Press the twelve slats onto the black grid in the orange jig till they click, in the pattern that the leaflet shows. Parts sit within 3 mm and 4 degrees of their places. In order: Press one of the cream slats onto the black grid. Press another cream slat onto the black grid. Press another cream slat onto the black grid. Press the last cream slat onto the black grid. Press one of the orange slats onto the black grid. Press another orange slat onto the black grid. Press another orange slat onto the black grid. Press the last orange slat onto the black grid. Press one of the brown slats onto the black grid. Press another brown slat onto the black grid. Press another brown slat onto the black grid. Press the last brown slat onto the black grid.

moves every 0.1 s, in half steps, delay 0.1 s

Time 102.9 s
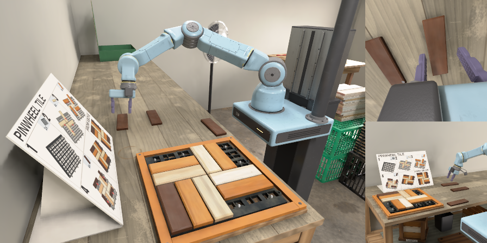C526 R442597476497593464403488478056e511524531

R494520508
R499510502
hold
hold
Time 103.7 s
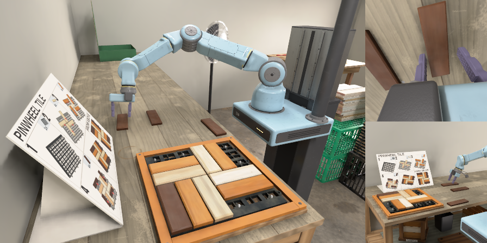C526 R442603477496594465403488478056e510528533

R501524488502500501500
R499518494
R498508499500500500460
R499502502500500500460
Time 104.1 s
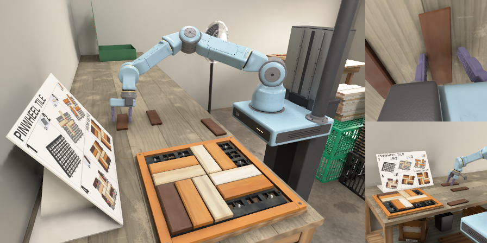C526 R442607475496594466403488478056e509529530

R499502502500500500460
R500502500500500500460
R500502500500500500490
R500502500500500500490
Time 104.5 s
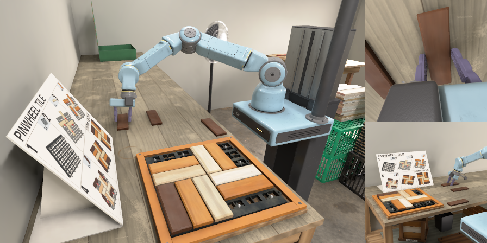C526 R442607475496594466403487478045e509529530

R500498500500500500490
R500478500
R501454498
R517436487
R537432473500498500500
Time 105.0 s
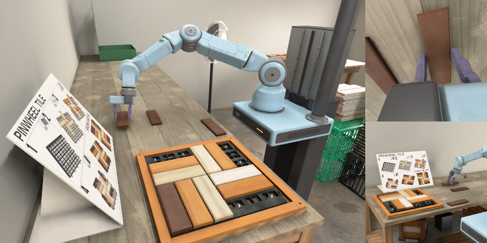C526 R442602475496594466403487478045e510526530

R567436453
R591448438500498497500
R603462427500496497500e533436489
R607472425e532442484
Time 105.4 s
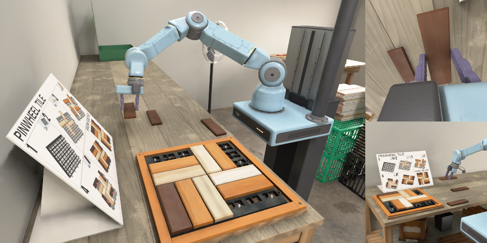C526 R455589465496594466403488477045e516512529

R606482427500496500500
R609486424
R610490422498498499500
R609494424498498499500
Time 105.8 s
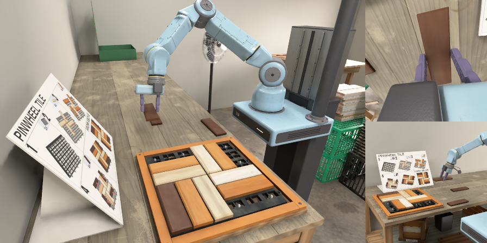C526 R475585451497594466404488475045e523499523

R607498425498496499500
R609502424
R607504425500498500500
R611508423501496498500
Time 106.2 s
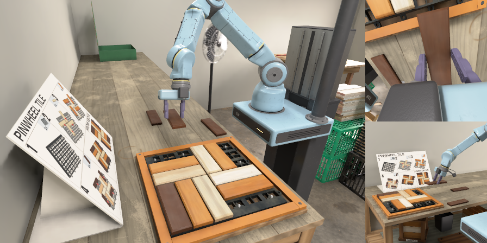C526 R501584432498593464405487473045e529490511

R610512425
R603514427500498500500e533480415
R594516433498498499500e533486418
R578520445498496499500e533492425
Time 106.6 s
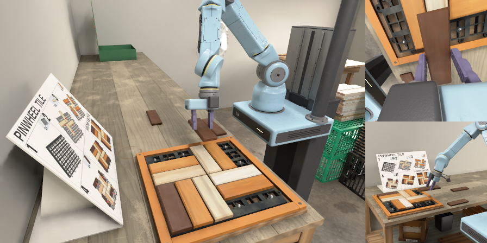C526 R524586415499594465405488471045e537484492

R560522460e529496437
R544520470e522500449
R526518482e513502465
R513516492
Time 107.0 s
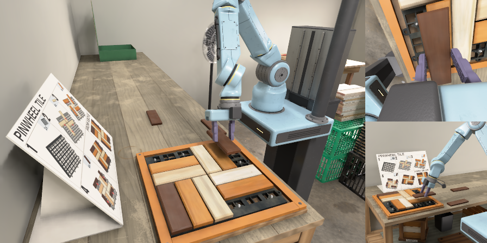C526 R538591406500593464406488469045e543483478

R504510498
hold
R500500500
hold
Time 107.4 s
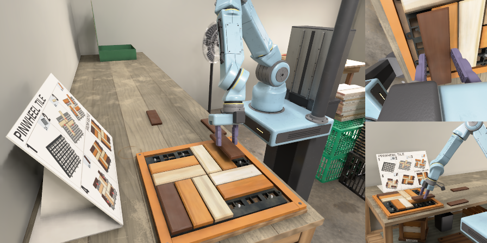C526 R539593404500593464406488469045e544483475

R503500500
R510502500
R518504499502500501500
R522508497
R522514497502500504500
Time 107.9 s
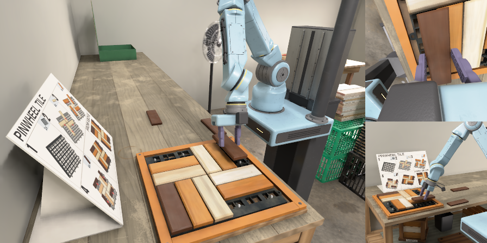C526 R542594404500593464406488469045e545483473

R516516499
R510516500
R503516500
R500516500
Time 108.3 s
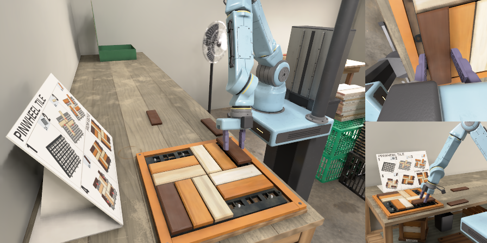C526 R545597404498594465406487469045e550482467

R500512500
R500506500500500500510
R500502500500500500507
hold
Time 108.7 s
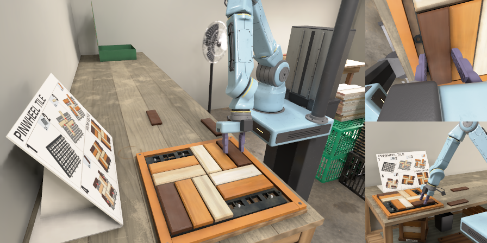C526 R545599404498594465406487469050e551483465

hold
R500498500
R500488500
R500478500501500498500
R494482498504500488500
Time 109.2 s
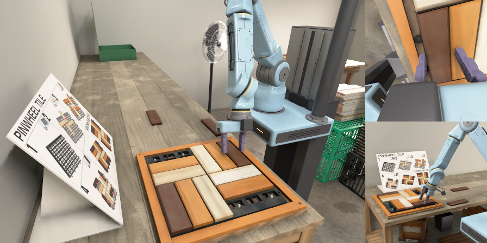C526 R545598404498594465406487469052e551483466

R488490493507500478474e417540548
R485500494504500481500
R494506495
R500512497
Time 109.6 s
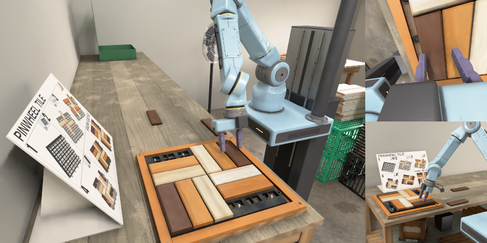C526 R543596403509594468405498469041e539488474

R497516500
R500516500
R500518500
R500518500501500498500
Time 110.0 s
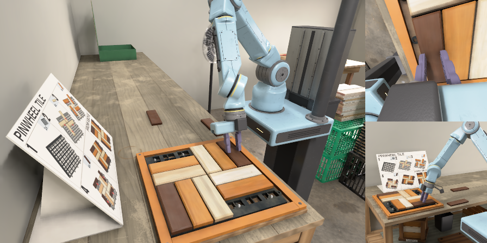C526 R543598403509594468405498469026e538489473

hold
hold
R500494500
R499472504
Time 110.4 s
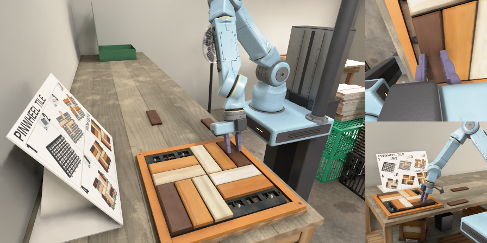C526 R543598403509594468405498469026e537489473

R499446519
R496438539500500500530
R491448570500498500500
R489464599
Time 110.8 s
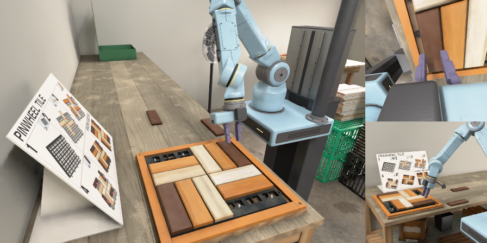C526 R542589407509594468405499469029e539485482

R487480615503498500500
R489492616503498500500
R489506616
R487514615500498500500
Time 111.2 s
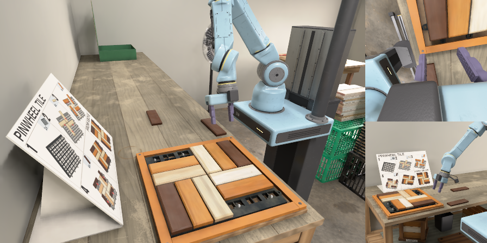C526 R540584430510595470405499468056e542478503

R488524610
R488534610503498500500
R491540593
R494544572
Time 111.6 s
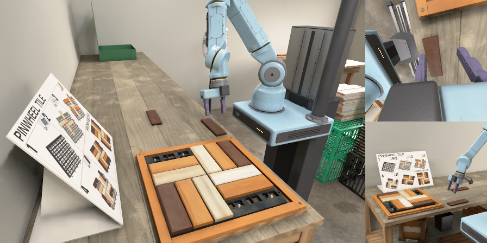C526 R538587451510595470406499467056e544478521

R497544548500498500500
R499540529
R499532512
R500520503502500501500
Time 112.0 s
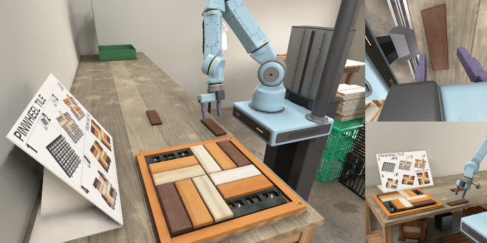C526 R538598466511595470406500465056e541481525

R500510500
hold
hold
hold
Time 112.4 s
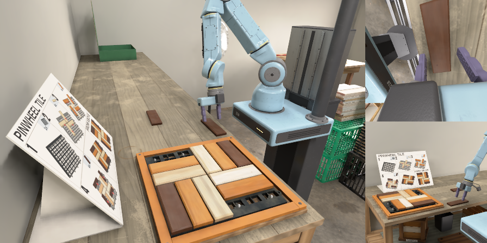C526 R538600467511595471406500465056e539482522

R502512487502500501500
R507522478
R505524476502498501500
R503520490
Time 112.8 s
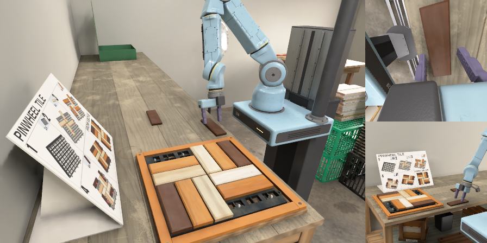C526 R538603464510595471406500465056e538482516

R500514497
R498506499500500500460
R498502499500502500460
R500500500500500500460
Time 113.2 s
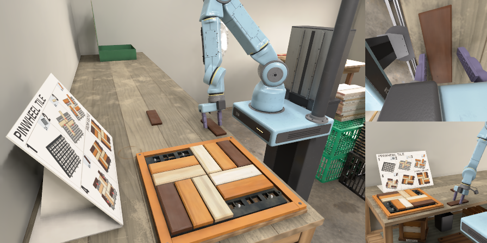C526 R538606463510595472407499464055e536483510

R501500498500500500460
R500500500500500500490
R500500500500500500490
R500496500500500500490
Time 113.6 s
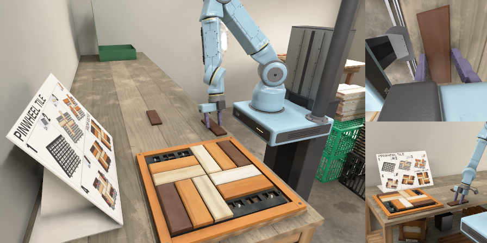C526 R538606462510595472406499465045e536483510

R500478500
R498456499500502500500
R492436487500512500500
R484430468500526500500
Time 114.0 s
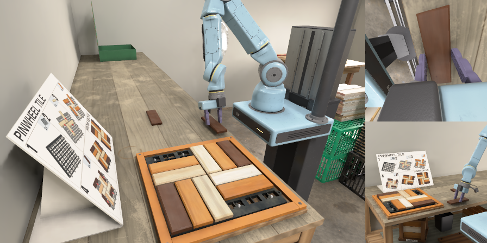C526 R538601462510595472406499465045e539481515

R468434439500544500500
R451444414498558499500
R444462404500560497500e515486426
R443474406500558500500e506496418
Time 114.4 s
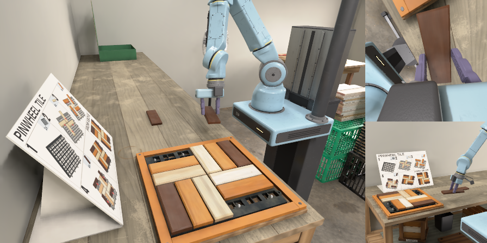C526 R531587450501595470400499495045e548474512

R444486411500554500500e501504418
R444490411500552500500e497510416
R441496412500554500500e498516409
R441502412500554500500
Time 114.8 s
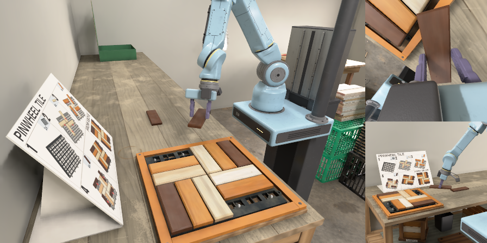C526 R518583431489595472407500536045e548475495

R439506410500556500500
R433512406500560500500
R432518407502562501500
R439524420502556501500
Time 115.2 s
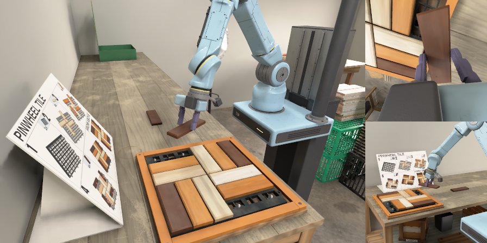C526 R505584411479595478430501572045e547481474

R449526435500548500500
R463526455500538500500
R476524472500528503500
R486520485500518503500
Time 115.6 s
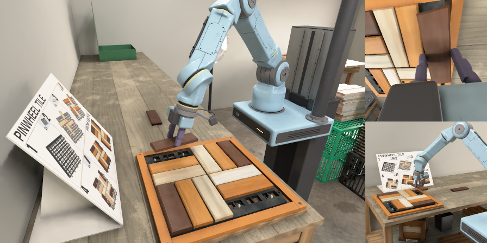C526 R494588398473595487458500591045e546492456

R492516494500510500500
R496510499
hold
hold
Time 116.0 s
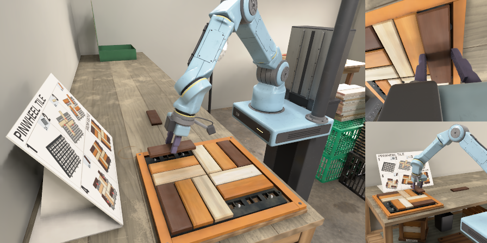C526 R492592395471595490469500595045e545496452

R494506498
R489512494502500501500
R491516496
R495516496
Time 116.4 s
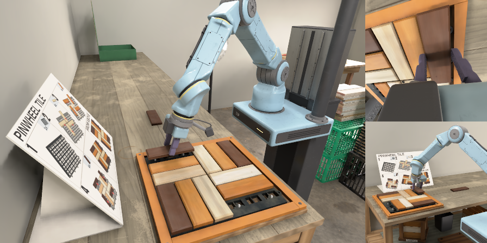C526 R490594394470595491469500595045e545497451

R497514500
R500512500
R502508501
R500504500500498500510
